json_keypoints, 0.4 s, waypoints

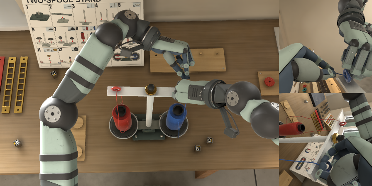R 422 -87 1154, 43 -3 -90, 9 100 1, 0, tips 14 32 90, 17 42 91, 5 37 59, -8 34 52. L 462 -86 1177, -72 -39 -58, -10 88 -47, 0, tips 12 -35 105, 14 -43 105, 6 -37 59, -8 -34 53. Base. Camera 136 28 1935, 35 1 -94, -1 -100 -1
{"right": {"points": [370.5, -83.1, 1261.9, 420.9, -96.7, 1153.4, 422.8, -76.8, 1153.6], "thumb": [14.5, 32.4, 90.4], "index": [16.6, 42.0, 91.1], "middle": [5.5, 36.5, 58.5], "ring": [-8.4, 34.0, 52.4]}, "left": {"points": [547.8, -39.6, 1246.9, 460.8, -77.4, 1172.7, 462.8, -95.0, 1182.0], "thumb": [12.5, -35.2, 105.5], "index": [13.9, -43.0, 105.5], "middle": [5.7, -36.7, 59.5], "ring": [-8.4, -34.3, 52.8]}, "base": [0.0, 0.0, 0.000]}

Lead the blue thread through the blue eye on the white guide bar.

{"right": {"points": [352.7, -102.8, 1281.3, 402.7, -120.6, 1172.8, 405.4, -92.3, 1173.1], "thumb": [14.3, 24.1, 91.1], "index": [14.4, 54.6, 92.1], "middle": [5.5, 36.5, 61.5], "ring": [-8.4, 34.0, 55.6]}, "left": {"points": [564.2, -29.4, 1266.5, 495.1, -70.5, 1176.8, 496.9, -88.2, 1185.8], "thumb": [12.6, -40.6, 104.0], "index": [14.9, -38.9, 104.4], "middle": [5.7, -36.7, 59.4], "ring": [-8.4, -34.3, 52.7]}}
